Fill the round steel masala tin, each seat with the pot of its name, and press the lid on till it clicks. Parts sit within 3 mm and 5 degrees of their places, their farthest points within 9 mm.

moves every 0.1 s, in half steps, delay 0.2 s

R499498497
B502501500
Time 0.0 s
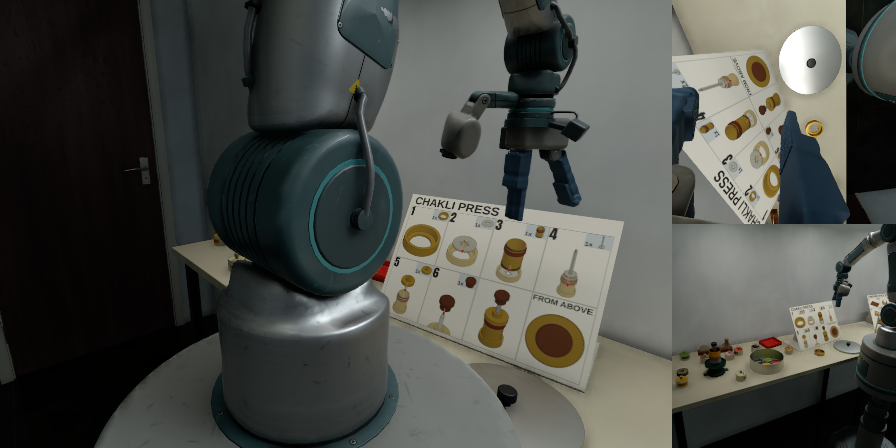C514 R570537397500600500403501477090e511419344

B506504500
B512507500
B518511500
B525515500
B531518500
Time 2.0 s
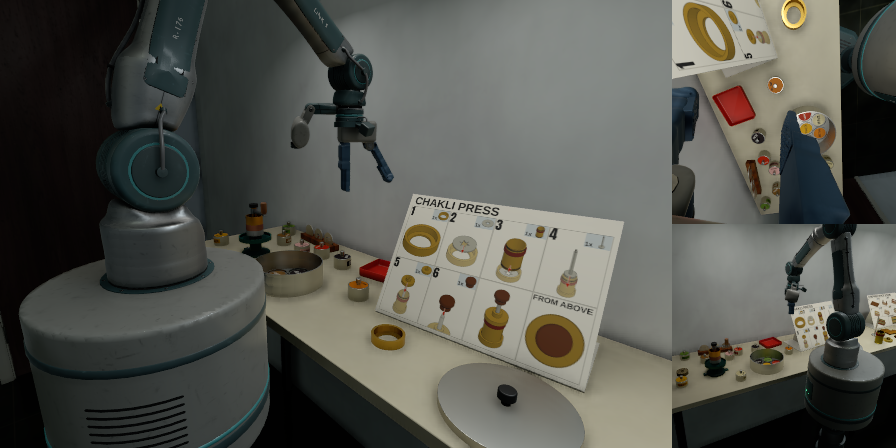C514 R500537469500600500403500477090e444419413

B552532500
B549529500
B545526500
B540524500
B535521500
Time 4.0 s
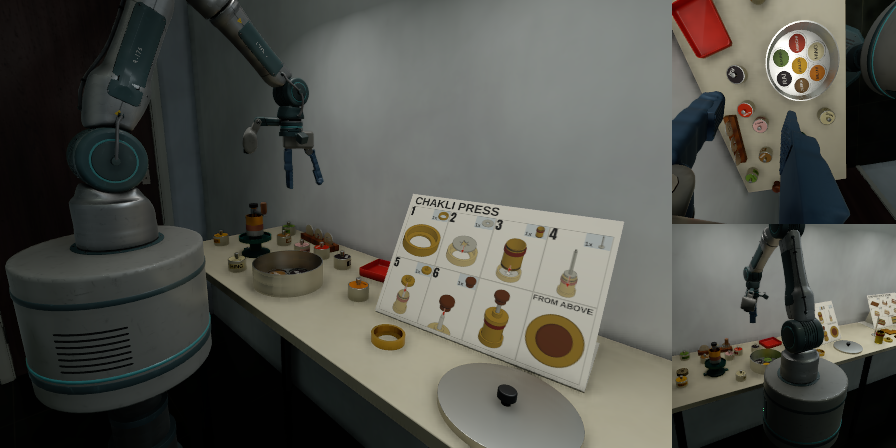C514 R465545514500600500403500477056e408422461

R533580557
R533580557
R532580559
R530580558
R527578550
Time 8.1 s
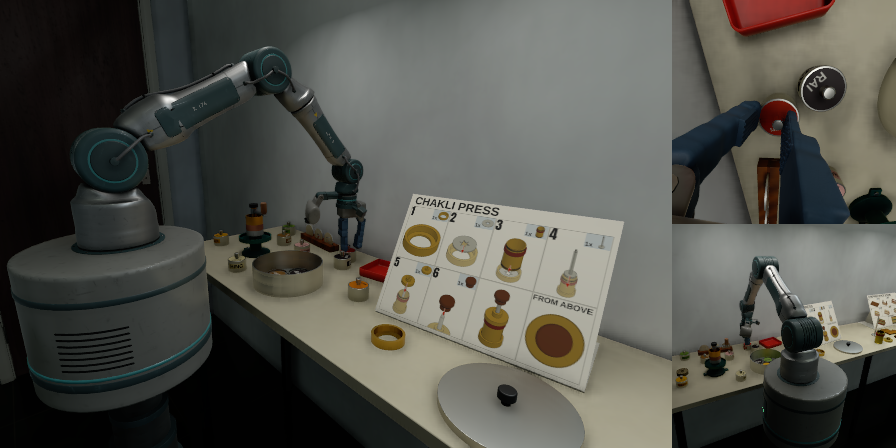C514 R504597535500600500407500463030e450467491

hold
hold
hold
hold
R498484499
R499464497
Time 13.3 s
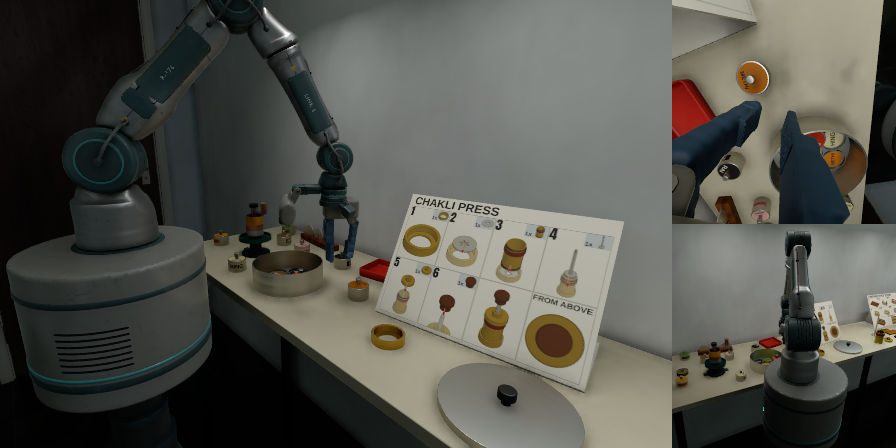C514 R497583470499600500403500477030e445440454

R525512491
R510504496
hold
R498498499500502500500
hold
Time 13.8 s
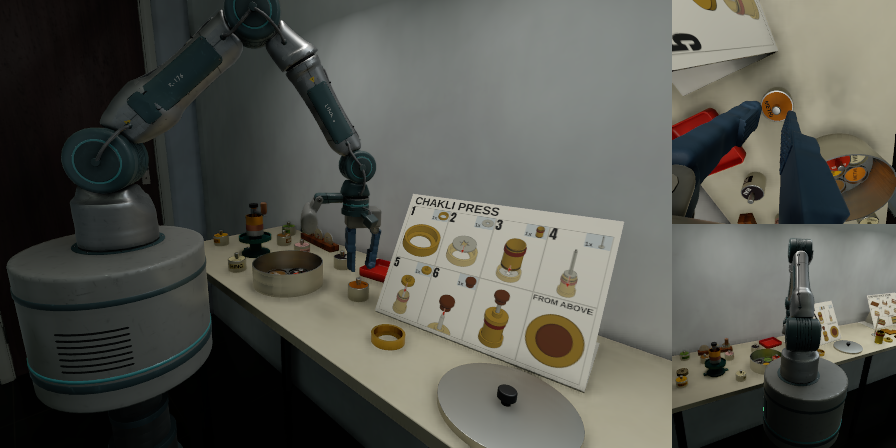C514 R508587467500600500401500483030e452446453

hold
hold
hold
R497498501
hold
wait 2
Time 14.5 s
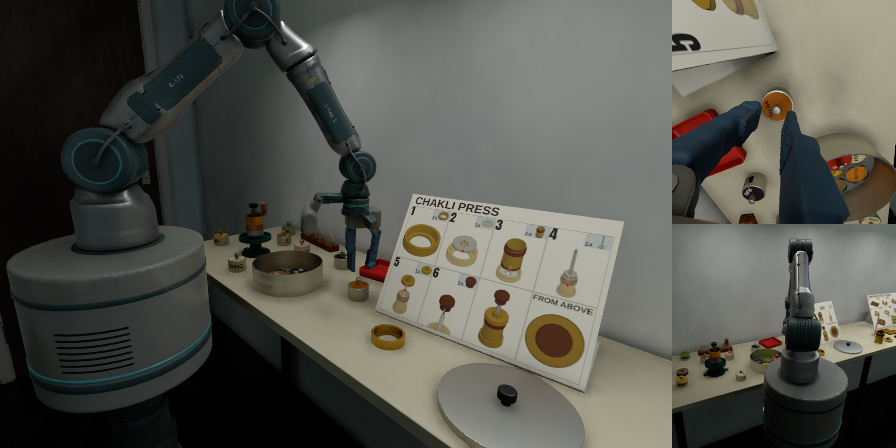C514 R508587467500600500401500484030e452447453

R499516497
R500534496
R503542497
R504538500
R504524500
R503510499
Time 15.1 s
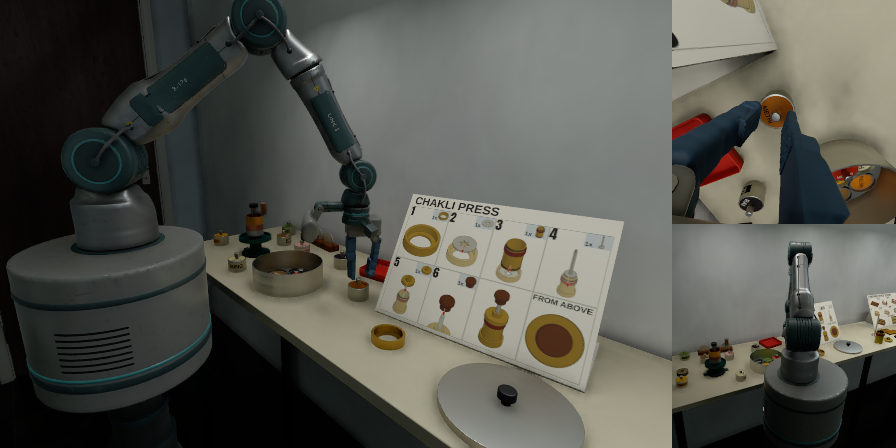C514 R508594466500600500401500484030e456451454

hold
hold
R498498499500500500479
hold
hold
hold
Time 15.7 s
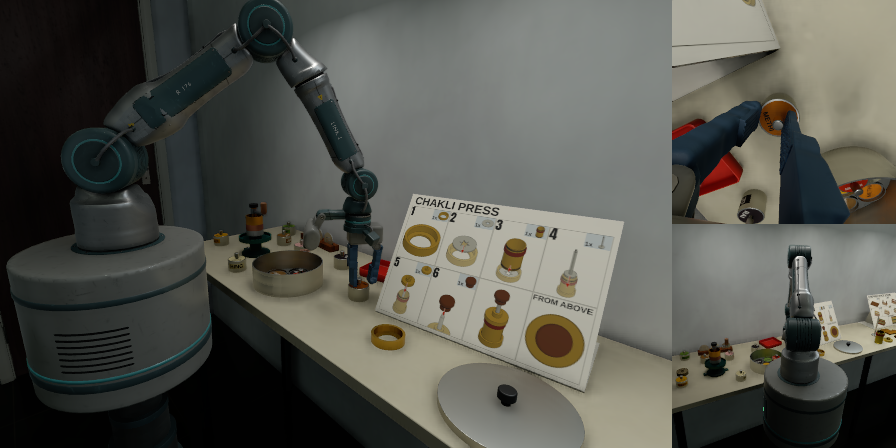C514 R509597467500600500401500484030e458453454

hold
hold
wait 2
R498484499
R496466500
R486438503
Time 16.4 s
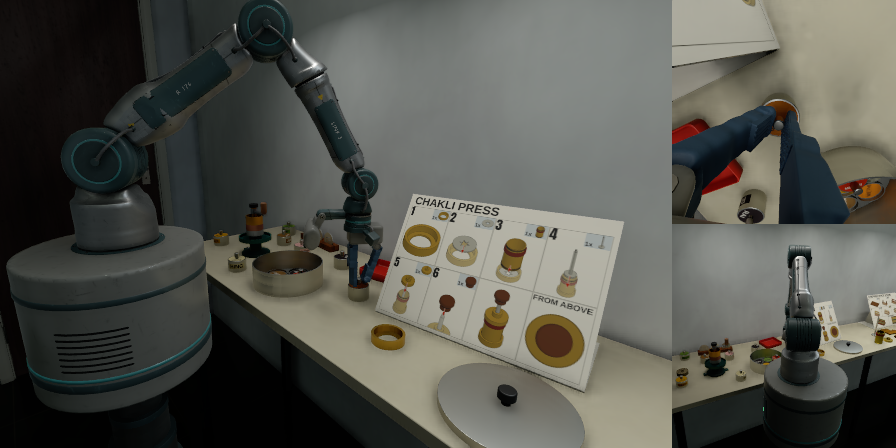C514 R509597467500600500401500484012e458453454

R473416508
R455412514500502500500
R440424518500504500500
R423448524500506500500
R408470529500506500500
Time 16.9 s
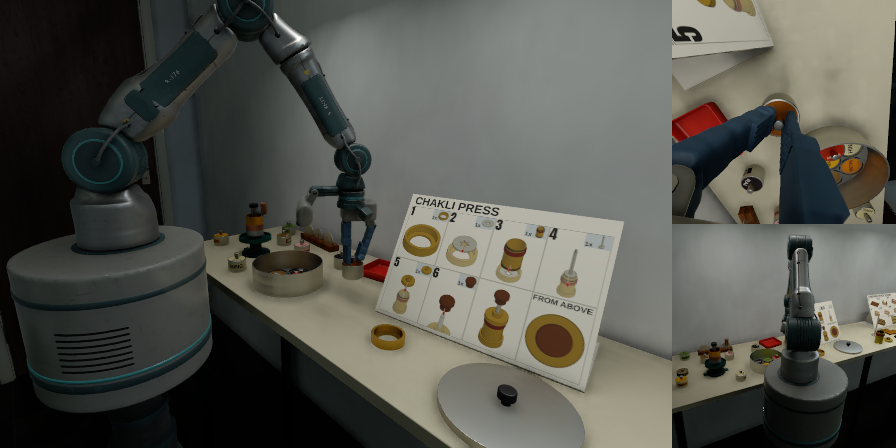C514 R504581468500600500401500485012e446441453

R402486533501506503500
R400494532501506503500
R402498533502506501500
R400500532500506500500
R401502530499506502500
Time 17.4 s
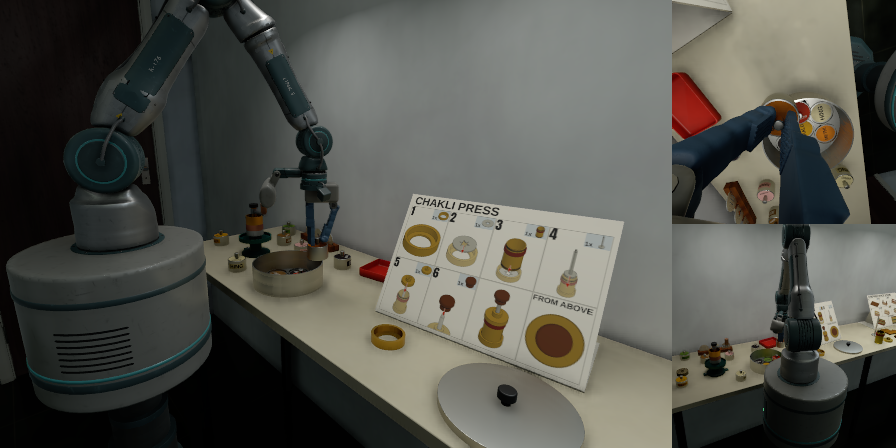C514 R480574477501600500400501490012e430430456

R403508531501506503500
R410514528
R423520524502504501500
R446518516
R468514508
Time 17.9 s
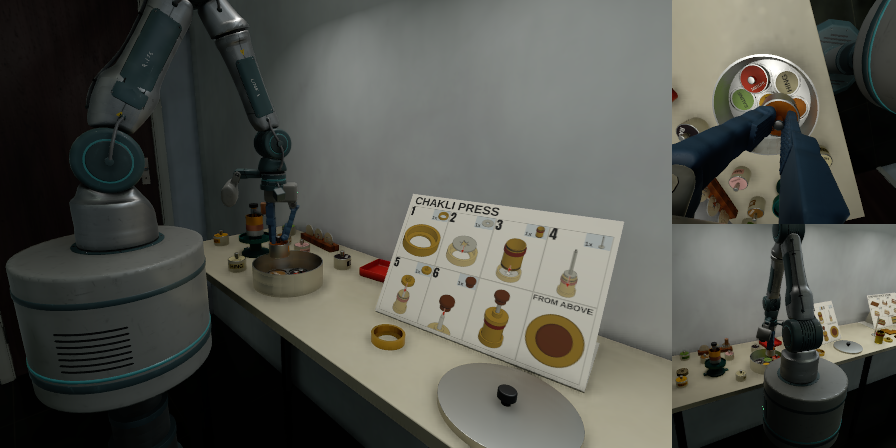C514 R454576485501600500400501496012e419426462

R486506503
hold
R499496497500502500500
hold
R499498497500500500500
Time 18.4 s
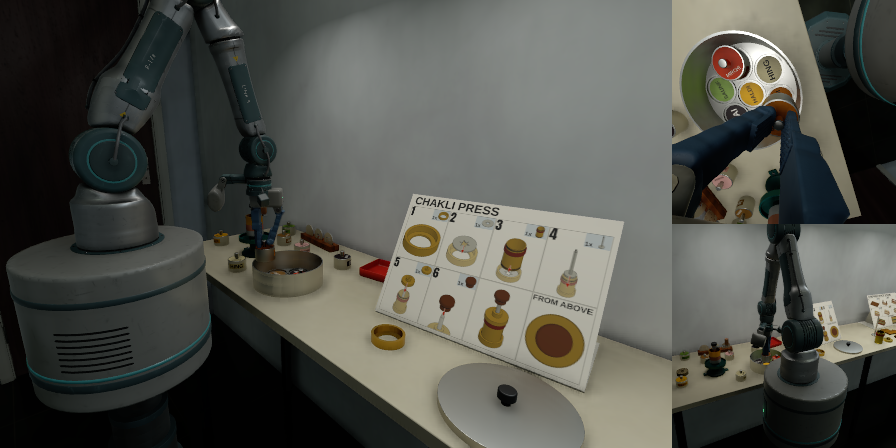C514 R446579488500600500400500497012e417427465

hold
hold
R498516499
R498538499
R498552499
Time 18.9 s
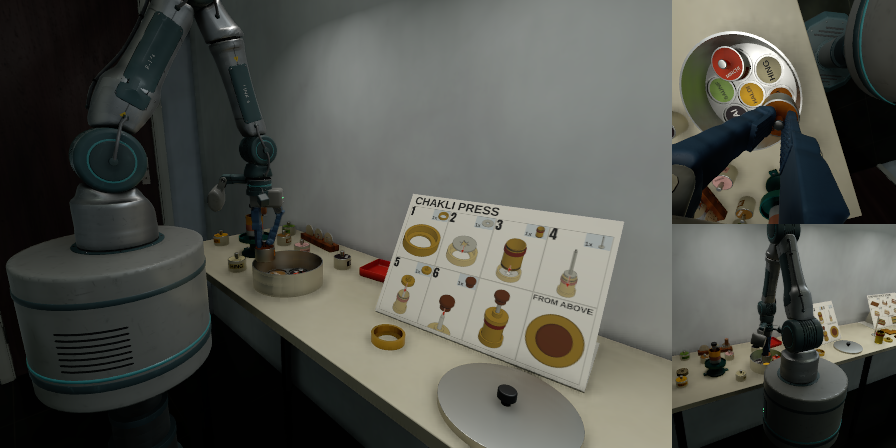C514 R446579488500600500400500497012e418427465

R498556499
R499548497
R499534497
R497520497
R497510497500500500510
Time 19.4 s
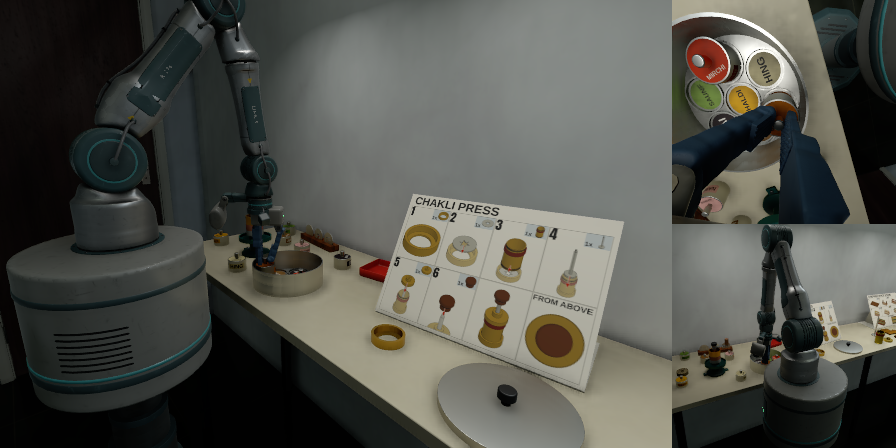C514 R446593488500600500400500497012e428436474

R499502497500500500508
hold
hold
hold
hold
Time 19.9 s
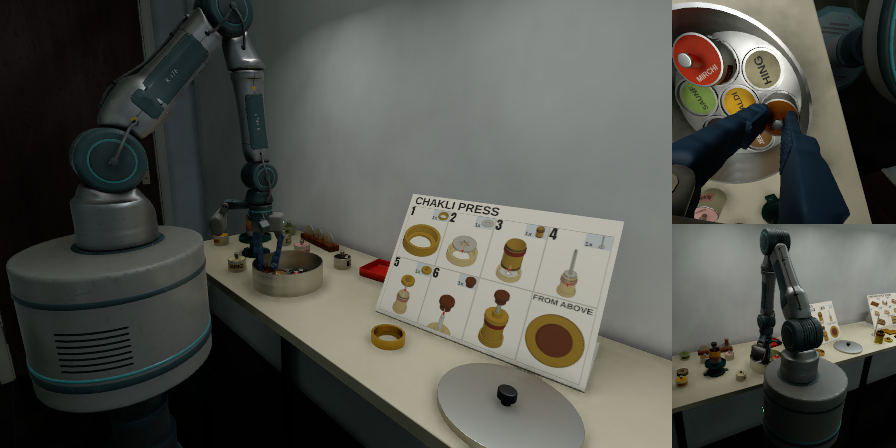C514 R446596488500600500400500497020e431438476

R496482498
R492464499
R483444504
R474436515500502500510
R454450537500504500500
R437474556500504500500
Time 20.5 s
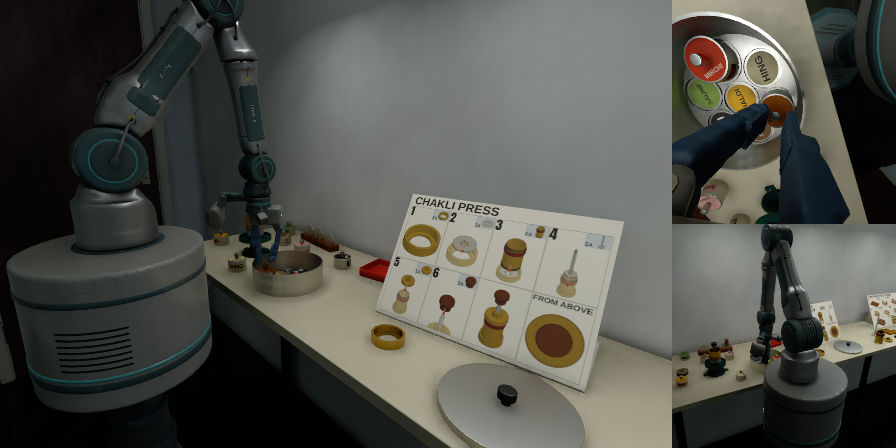C514 R444590489500600500400500497020e425433473

R428490569500504500500
R424500572502506501500
R428512568502506501500
R437520558501504503500
R454520542501502503500
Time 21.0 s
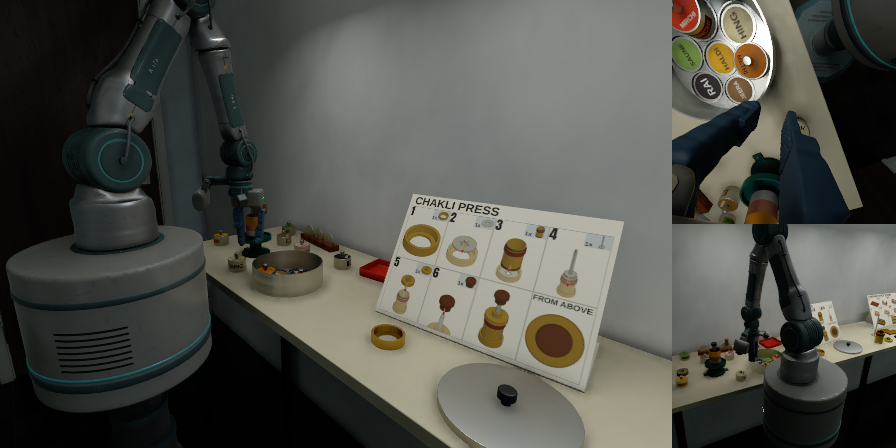C514 R428583504501600500400501502030e409429478

R473516523502502501500
R487508510
hold
hold
hold
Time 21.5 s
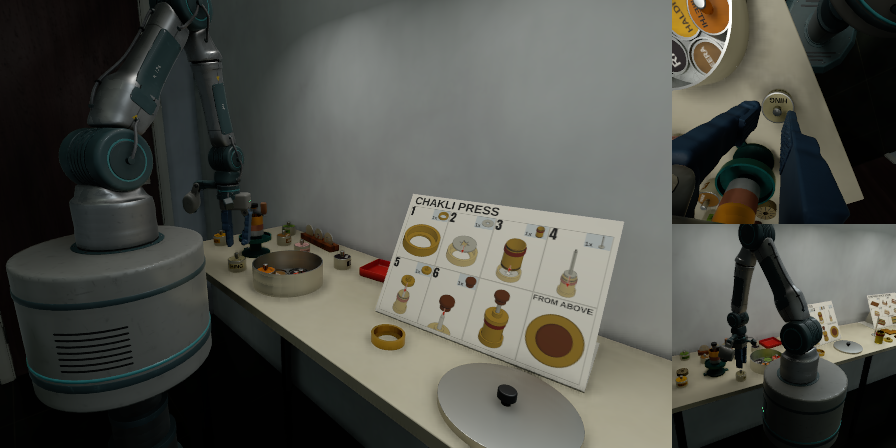C514 R417587514501600500400501504030e404432487

hold
R498518499
R500536500
R503542499
R505536498
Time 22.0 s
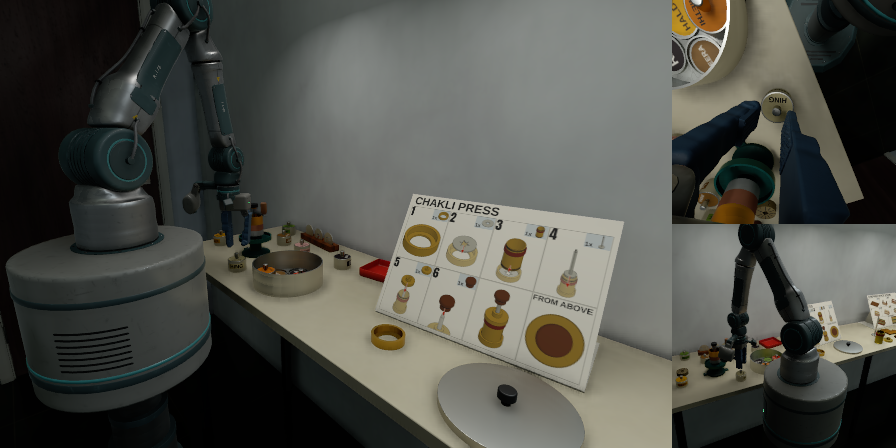C514 R417589514500600500400500504030e405433489

R503524497
R502510496
hold
R501498498
R500498500500500500478
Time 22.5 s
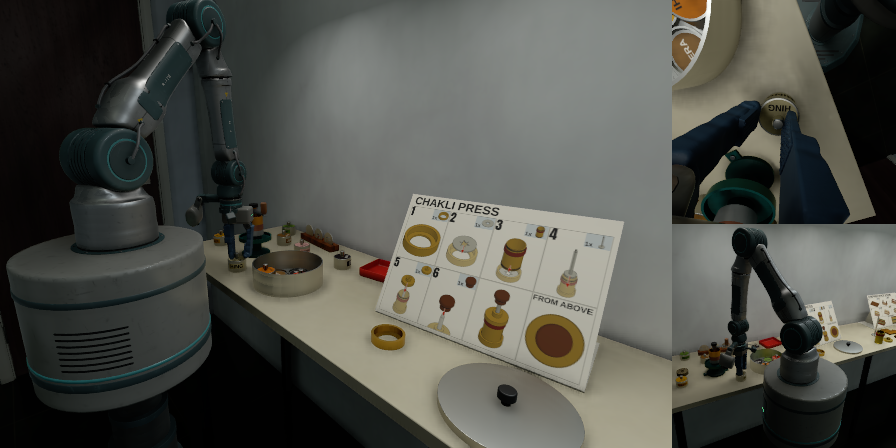C514 R418598515500600500400500504030e409440496

hold
R499498497
hold
hold
hold
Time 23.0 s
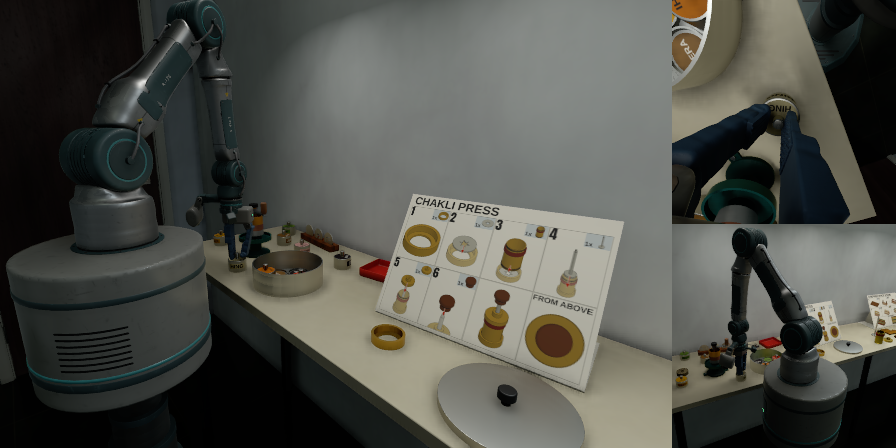C514 R419598515500600500400500504013e409440496

hold
hold
R499484497
R500466496
R506442490
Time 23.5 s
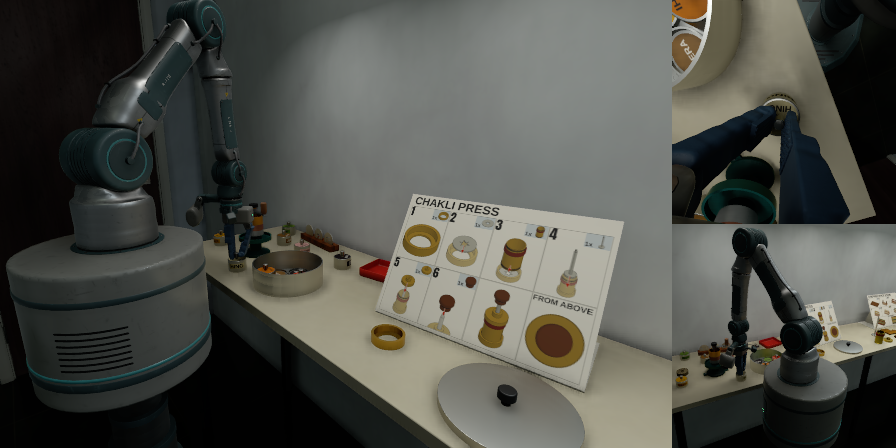C514 R418597515500600500400500504012e409440496

R515422480
R527416468500502500500
R540424456500504500500
R554448444
R563470433498504499500
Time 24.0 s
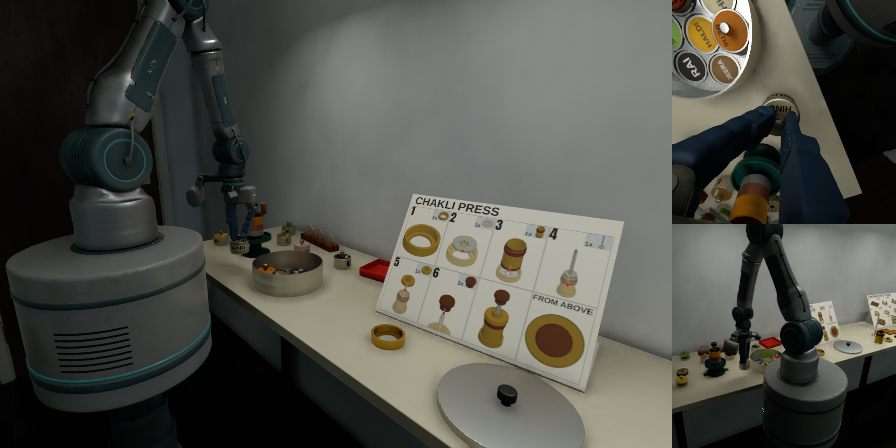C514 R423580510500600501400500505012e405428480

R567488428498504499500
R569496427498504499500
R568502425498504499500
R568508426499504497500
R563514433499504497500
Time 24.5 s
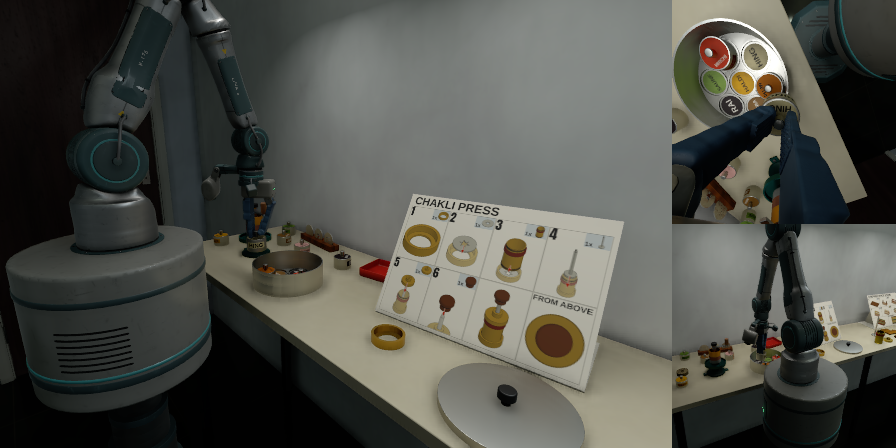C514 R441574492499600501400499509012e410424464

R554520444
R536520461
R521516476498502499500
R507506488
R502500494
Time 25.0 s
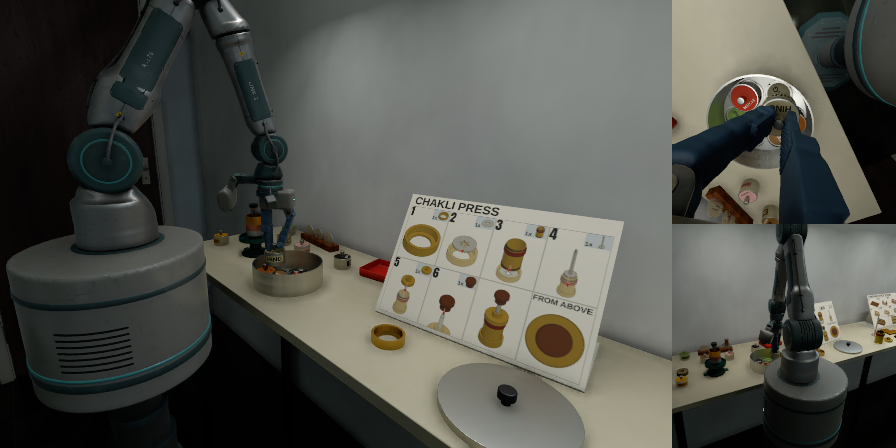C514 R455579477500600501401500511012e421426459

hold
hold
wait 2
R498518499
R498538499
R499552497
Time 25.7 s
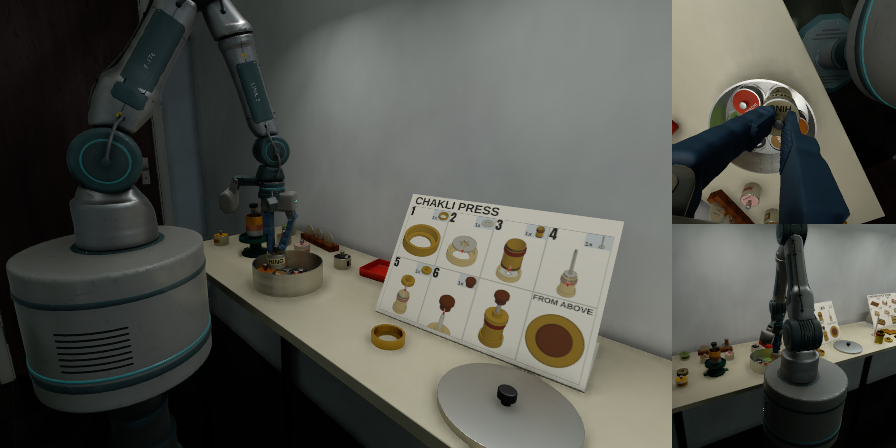C514 R456579477500600500401500511012e423427459

R499556497
R499548497
R498534499
R496520498
R497512497501500498510
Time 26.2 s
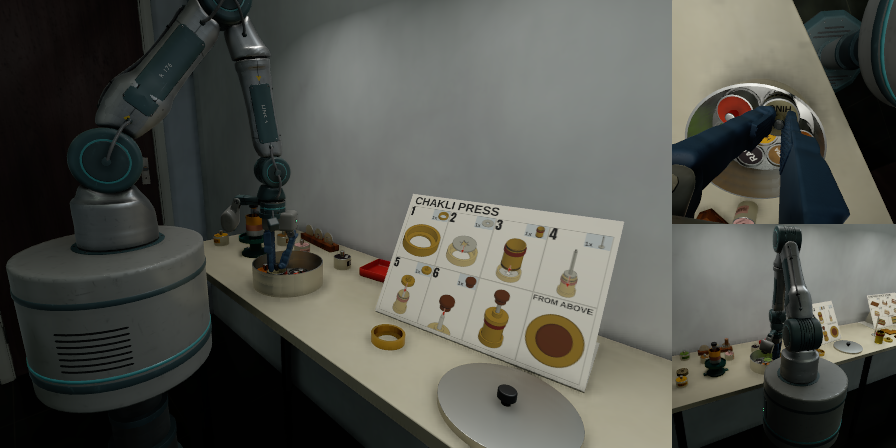C514 R456593477500600500401500512012e435436465

R499504497501500498508
hold
hold
hold
hold
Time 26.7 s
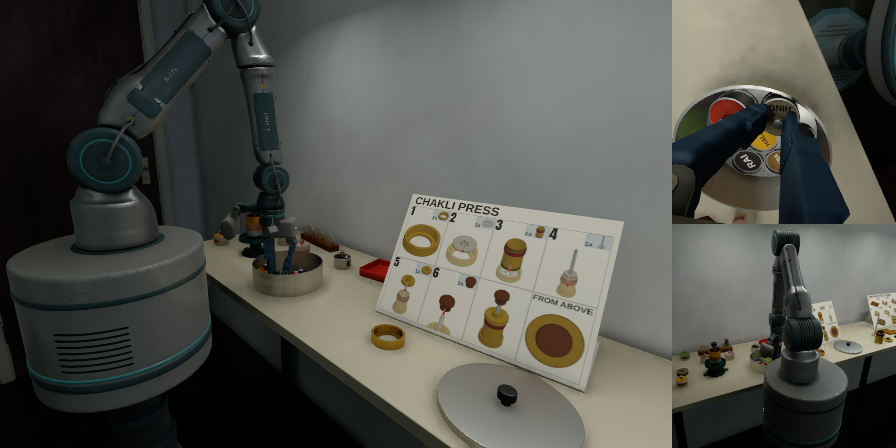C514 R456596477501600500401501511021e438439467

R496480498
R496462500
R498444506
R507436514500500500510
R532450537
R560472560
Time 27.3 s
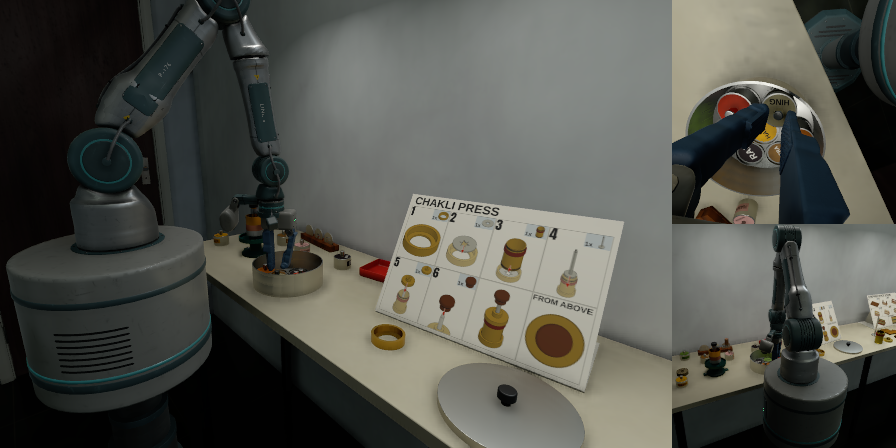C514 R455590477501600500401501512021e432434464

R573486574
R576490577
R576492577
R575496575
R577502575
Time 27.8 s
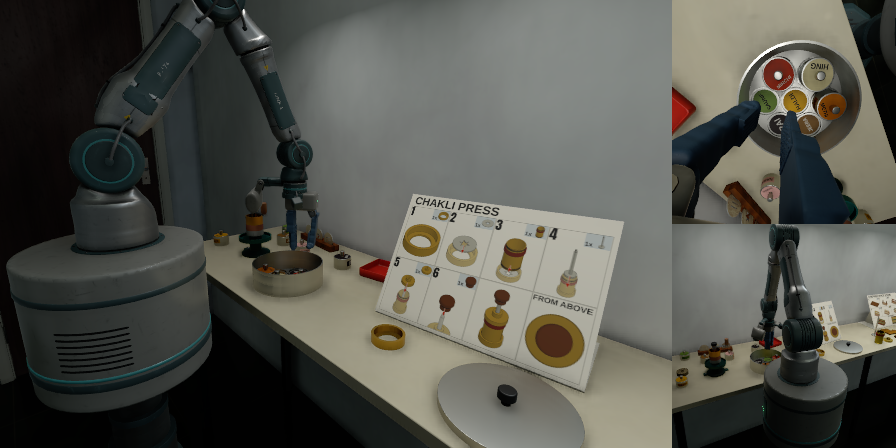C514 R471582494500600500401500512031e431434468

R575508575
R571516569
R561522560
R543522542
R523516523
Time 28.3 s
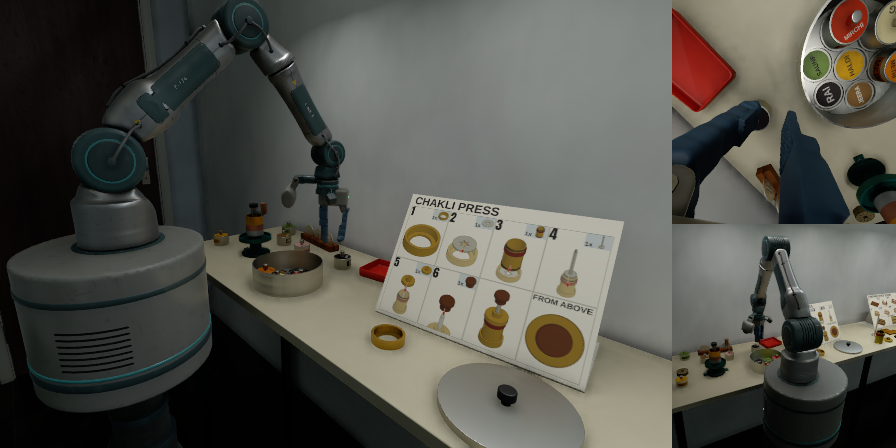C514 R491584514500600500401500512031e440447478

R510506508
hold
hold
hold
hold
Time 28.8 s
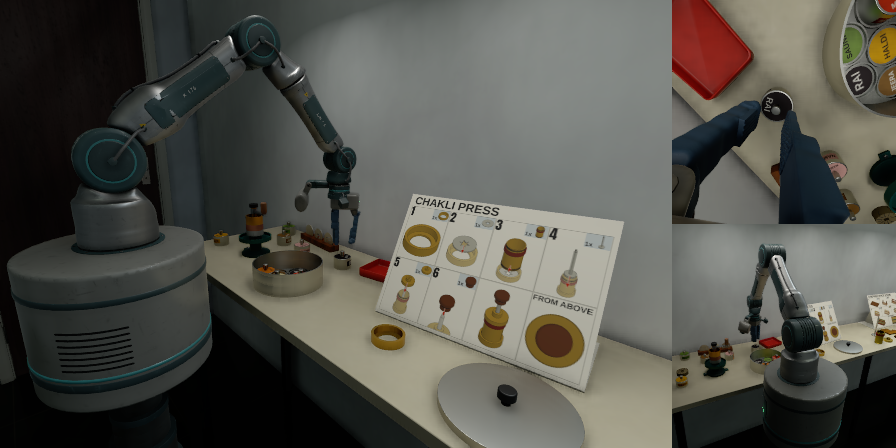C514 R498588521500600500401500512031e445453482

hold
hold
R500498496
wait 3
R499516497
R499534497
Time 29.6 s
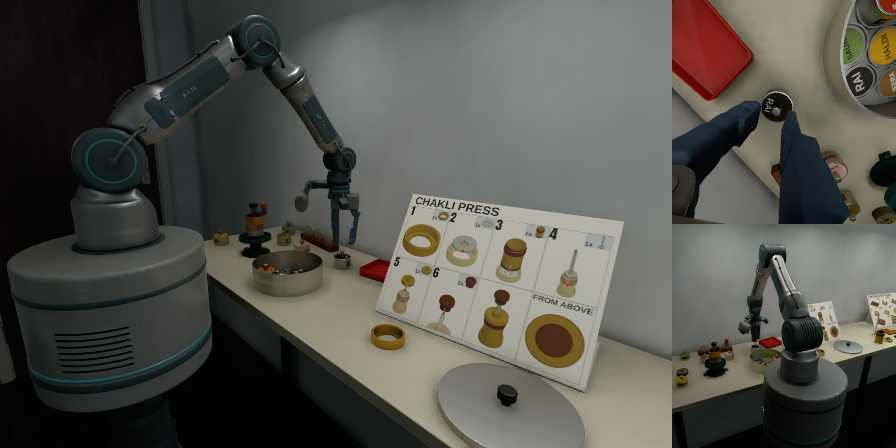C514 R498588521500600500401500512031e445453482

R503540497
R505534498
R503522497
R502510496
hold
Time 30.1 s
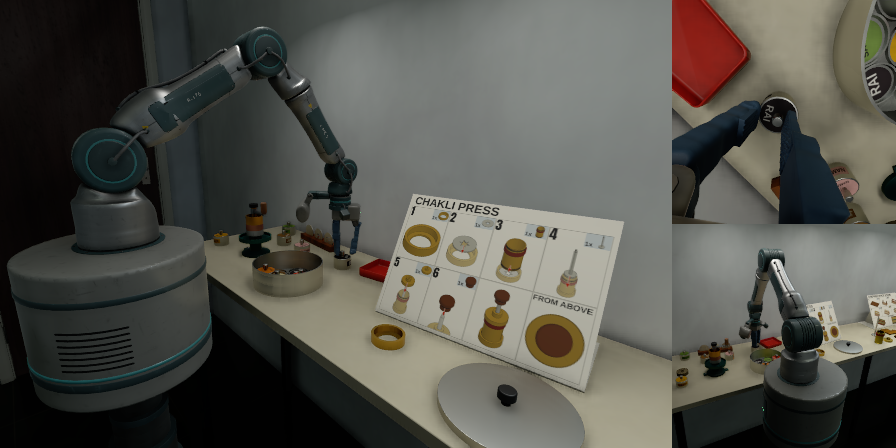C514 R499597521500600500401500512031e448459484

hold
R499498497500500500478
hold
hold
hold
hold
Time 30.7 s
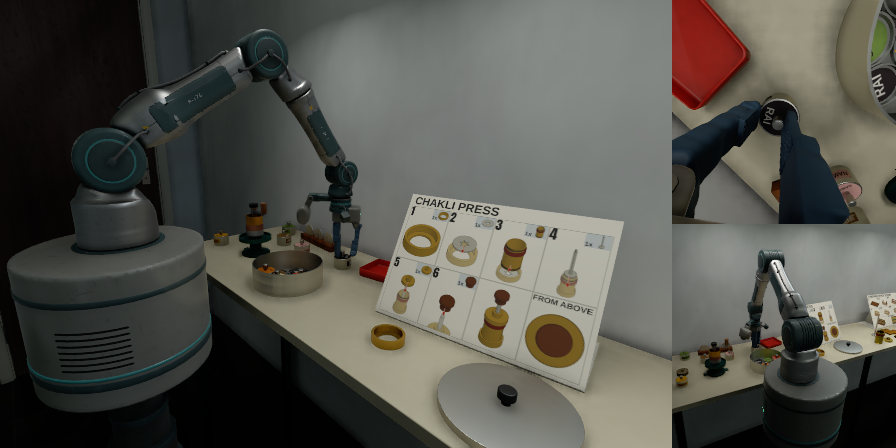C514 R499597521500600500401500512025e449460484

hold
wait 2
R499482497
R495462496
R484432491
R469412485
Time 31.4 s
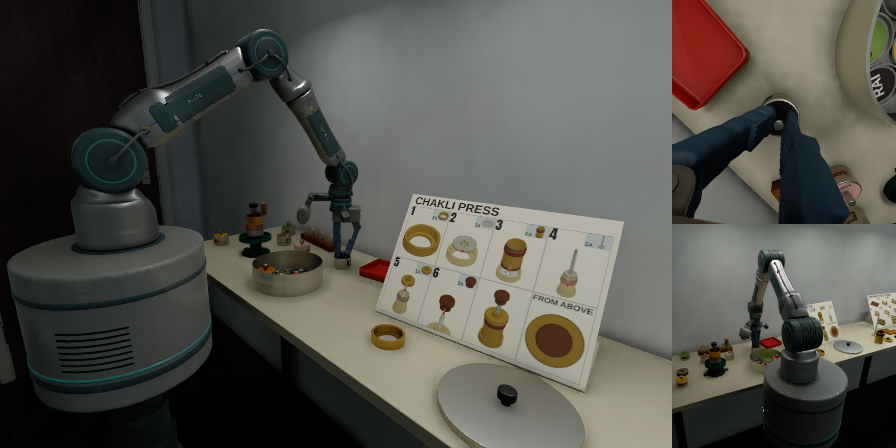C514 R499597521500600500401500512012e449459484

R453410478
R436426471
R419456462
R406484456
R407506457
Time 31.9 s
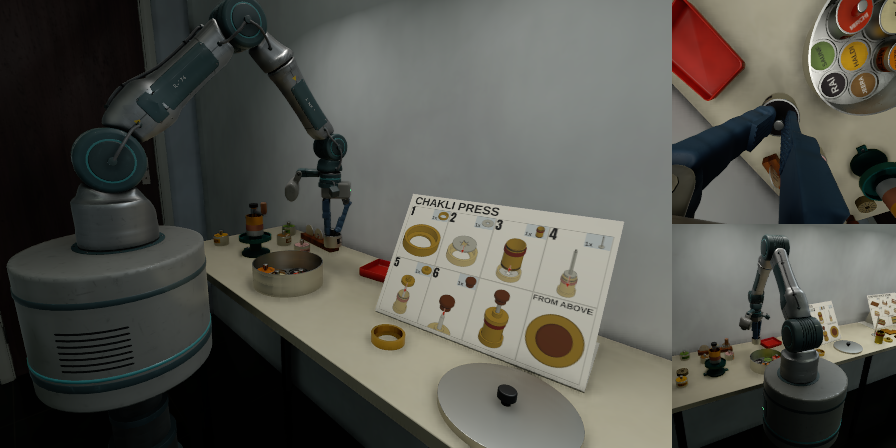C514 R490577516501600501401501512012e436443477

R419516462
R443518472
R466512482
R484504491
hold
